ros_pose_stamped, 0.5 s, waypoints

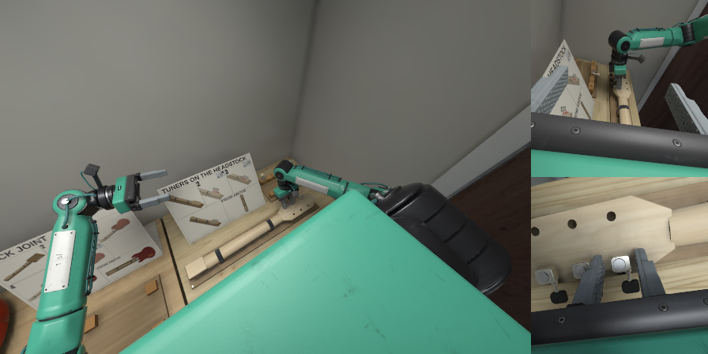R 419 -385 933, -30 1 -96, 4 100 0, 35. L 568 34 1255, -15 -98 -14, -98 13 14, 110. Base. Camera 118 -44 1704, 52 -35 -78, -56 -83 0
right_pose: {position: {x: 0.4192, y: -0.3851, z: 0.9325}, orientation: {x: -0.021, y: -0.989, z: -0.001, w: 0.149}}
right_gripper: {position: 0.0347}
left_pose: {position: {x: 0.5677, y: 0.0336, z: 1.2549}, orientation: {x: 0.531, y: -0.538, z: 0.390, w: 0.526}}
left_gripper: {position: 0.1100}
base: {forward: 0.0000, left: 0.0000, turn_left: 0.000}

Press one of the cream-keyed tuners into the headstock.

right_pose: {position: {x: 0.4886, y: -0.3885, z: 0.9603}, orientation: {x: -0.017, y: -0.994, z: 0.000, w: 0.110}}
left_pose: {position: {x: 0.5682, y: 0.0335, z: 1.2547}, orientation: {x: 0.531, y: -0.537, z: 0.390, w: 0.526}}
base: {forward: -0.0001, left: 0.0000, turn_left: 0.000}
